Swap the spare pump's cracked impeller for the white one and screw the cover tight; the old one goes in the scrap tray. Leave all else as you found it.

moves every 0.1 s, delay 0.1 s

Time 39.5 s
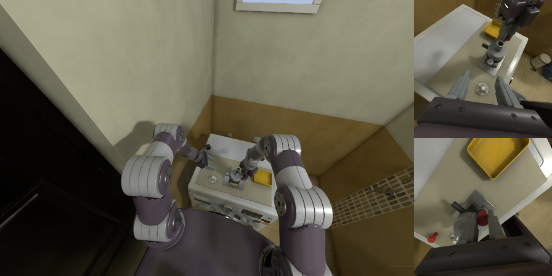C548 R564709348500600499569499428025e563593317 L515694361569572506509500400057e474592329

R501503502500467501500
R501502502
R501501502501498500500
R501502501500504500500
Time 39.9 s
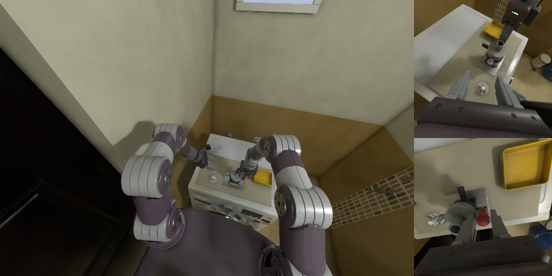C548 R564709348500600498595500470035e564593317 L515694361569572506509500400057e474592329

R501502501500524500500
R501502502500544500500
R501502502500554500500
R501502501500557500500
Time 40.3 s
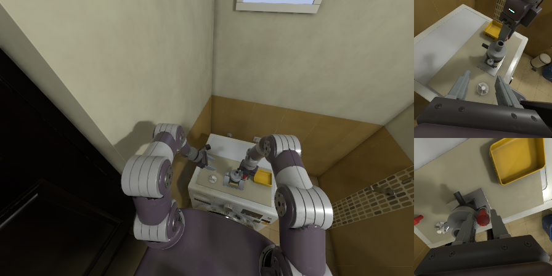C548 R564709348500600499580500441035e563593316 L515694361569572506509500400057e474592329

R502501501499557500500
R502502502499556500500
R501502502500556500500
R501502502500556500500
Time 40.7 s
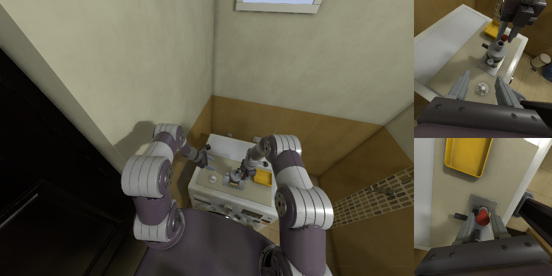C548 R564709348500600499510499400035e564593316 L515694361569572506509500400057e474592329

R501502501499557500500
R501502501499557500500
R501501502500556500500
R501501502500556500500
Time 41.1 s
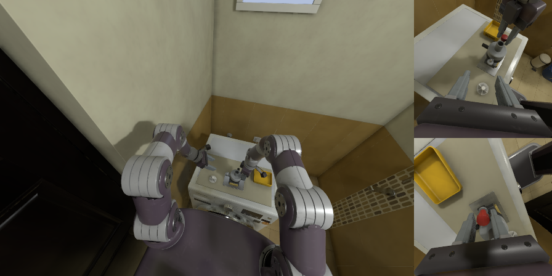C548 R564709348500600499433499426035e564593316 L515694361569572506509500400057e474592329

R501502501499557500500
R501502502499557500500
R501502502500556500500
R501502502500556500500
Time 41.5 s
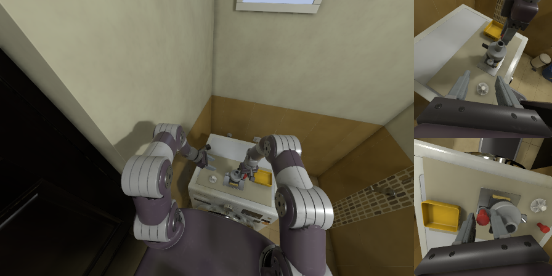C548 R564709348500600499400500500035e563593316 L515694361569572506509500400057e474592329

R501502501500557500500
R501502501500553500500
R501502502500533500500
R501501502500512500500
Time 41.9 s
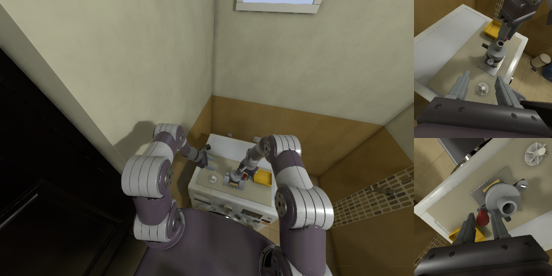C548 R564709348500600499432501573035e563593316 L515694361569572506509500400057e474592329

hold
hold
R502502502500500500465
hold
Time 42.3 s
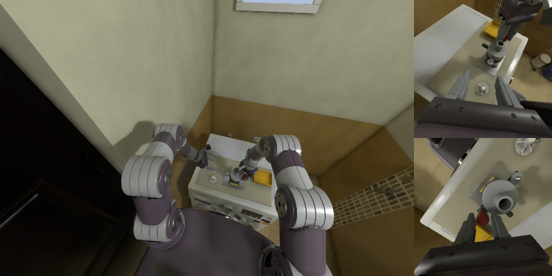C548 R564709348500600499440501580035e563593316 L515694361569572506509500400057e474592329

hold
hold
R501502502500496501500
R501502502500477501500
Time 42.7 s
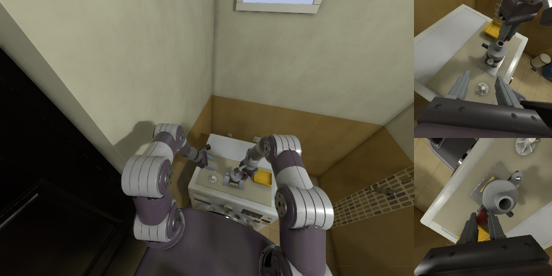C548 R564709348500600499439501580025e564593316 L516694361569572506509500400057e474592329

R501502502500456501500
R501502502500446500500
R501502502500444500500
R501502502500443500500
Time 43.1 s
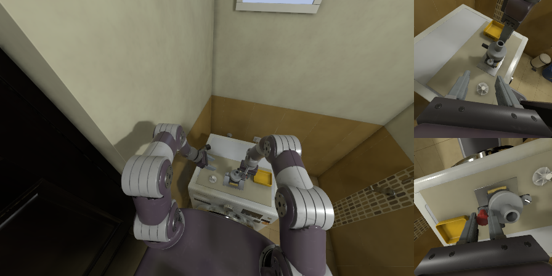C548 R564709348500600499404500528025e563593316 L515694361569572506509500400057e474592329

R501502502500443500500
R501502502500443500500
R501502502500443500500
R501502502500444500500
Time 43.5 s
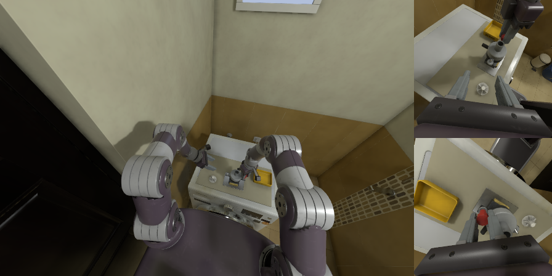C548 R564709348500600499415499447025e563593316 L515694361569572506509500400057e474592329

R501502502500444500500
R501502502500443500500
R501502502500443500500
R501502502501444500500
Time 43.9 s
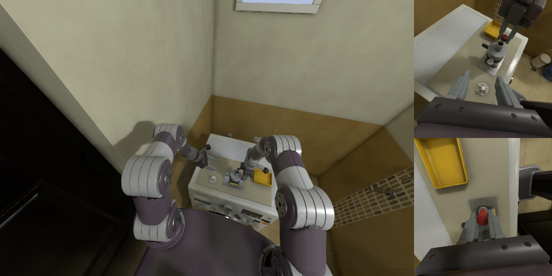C548 R564709348500600499482499402025e563593316 L515694361569572506509500400057e474592329

R501502502501444500500
R501502502501443500500
R501503502501443500500
R501503501501443500500
